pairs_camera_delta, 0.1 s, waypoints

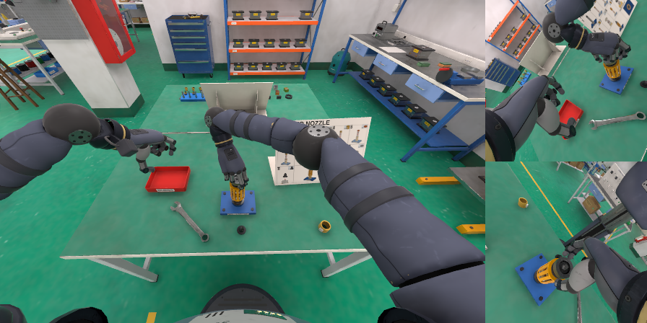R -19 60 618, 0 67 74, 47 65 -59, 54, tips 15 12 124, 24 81 126, 7 81 125, -10 40 64, -21 39 57. L -238 2 506, 0 67 75, -49 65 -58, 38, tips 15 -10 114, 15 -83 115, 7 -44 74, -10 -40 66, -21 -39 60. Base. Head 0 48. Camera 685, 0 -67 -74

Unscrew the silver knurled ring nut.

R: position x=-1 y=+1 z=+1 rotation rx=+0.0 ry=+17.6 rz=+19.4 grip=-1 thumb thumb_x=+0 thumb_y=+0 thumb_z=+0 index index_x=+0 index_y=+0 index_z=+0 middle middle_x=+0 middle_y=+0 middle_z=+0 ring ring_x=+0 ring_y=+0 ring_z=+2 little little_x=+1 little_y=+0 little_z=+1 | L: position x=+0 y=+1 z=+0 grip=+1 thumb thumb_x=+0 thumb_y=+0 thumb_z=+0 index index_x=+0 index_y=+0 index_z=+0 middle middle_x=+0 middle_y=+0 middle_z=+0 ring ring_x=+0 ring_y=+0 ring_z=-1 little little_x=-1 little_y=+0 little_z=-1 | base forward=+0 left=+0 turn_left=+0.0 | head pan=-0.2 tilt=-0.4
